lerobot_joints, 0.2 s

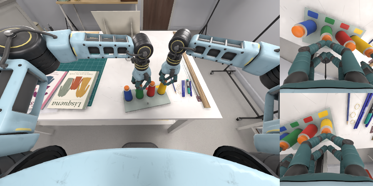R joints 98 42 -97 104 -85 87 -24, 462 -146 151, 1 0 -100, -8 -100 0, 0, tips 19 -5 131, 19 7 131, -19 10 130, -19 -4 130. L joints 102 15 -101 95 -79 81 17, 431 -8 150, 0 0 -100, 50 -87 0, 0, tips 18 4 131, 19 -8 131, -19 -6 131, -19 6 131. Torso joints 720. Base. Head 0 57. Camera 121 0 557, 54 0 -84, 0 -100 0
{"right_j1.pos": 98.0, "right_j2.pos": 42.1, "right_j3.pos": -97.2, "right_j4.pos": 104.3, "right_j5.pos": -85.1, "right_j6.pos": 86.7, "right_j7.pos": -23.6, "right_grip.pos": 0, "right_thumb_x.pos": 18.6, "right_thumb_y.pos": -5.3, "right_thumb_z.pos": 131.2, "right_index_x.pos": 18.6, "right_index_y.pos": 6.8, "right_index_z.pos": 131.3, "right_middle_x.pos": -18.6, "right_middle_y.pos": 9.9, "right_middle_z.pos": 129.7, "right_ring_x.pos": -18.6, "right_ring_y.pos": -3.7, "right_ring_z.pos": 129.7, "left_j1.pos": 102.1, "left_j2.pos": 15.3, "left_j3.pos": -100.9, "left_j4.pos": 94.8, "left_j5.pos": -79.1, "left_j6.pos": 81.3, "left_j7.pos": 17.5, "left_grip.pos": 0, "left_thumb_x.pos": 18.5, "left_thumb_y.pos": 4.3, "left_thumb_z.pos": 130.7, "left_index_x.pos": 18.6, "left_index_y.pos": -7.9, "left_index_z.pos": 131.0, "left_middle_x.pos": -18.6, "left_middle_y.pos": -6.2, "left_middle_z.pos": 131.2, "left_ring_x.pos": -18.6, "left_ring_y.pos": 6.1, "left_ring_z.pos": 131.1, "t1.pos": 720.4, "forward.pos": 0.0, "left.pos": 0.0, "turn_left.pos": 0.0, "pan.pos": 0.1, "tilt.pos": 57.3}

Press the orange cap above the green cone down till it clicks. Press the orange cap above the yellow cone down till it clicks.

{"right_j1.pos": 96.8, "right_j2.pos": 41.8, "right_j3.pos": -97.9, "right_j4.pos": 103.5, "right_j5.pos": -85.7, "right_j6.pos": 85.7, "right_j7.pos": -24.1, "right_grip.pos": 0, "right_thumb_x.pos": 18.6, "right_thumb_y.pos": 14.7, "right_thumb_z.pos": 119.2, "right_index_x.pos": 18.6, "right_index_y.pos": -23.2, "right_index_z.pos": 112.3, "right_middle_x.pos": -18.6, "right_middle_y.pos": -16.1, "right_middle_z.pos": 114.7, "right_ring_x.pos": -18.6, "right_ring_y.pos": 21.3, "right_ring_z.pos": 113.7, "left_j1.pos": 101.0, "left_j2.pos": 15.1, "left_j3.pos": -101.8, "left_j4.pos": 94.5, "left_j5.pos": -80.0, "left_j6.pos": 80.3, "left_j7.pos": 17.3, "left_grip.pos": 0, "left_thumb_x.pos": 18.4, "left_thumb_y.pos": -2.8, "left_thumb_z.pos": 128.7, "left_index_x.pos": 18.6, "left_index_y.pos": 1.0, "left_index_z.pos": 127.0, "left_middle_x.pos": -18.6, "left_middle_y.pos": 2.8, "left_middle_z.pos": 127.2, "left_ring_x.pos": -18.6, "left_ring_y.pos": -2.9, "left_ring_z.pos": 127.1, "t1.pos": 719.3, "forward.pos": 0.0, "left.pos": 0.1, "turn_left.pos": 0.0, "pan.pos": 0.1, "tilt.pos": 57.3}
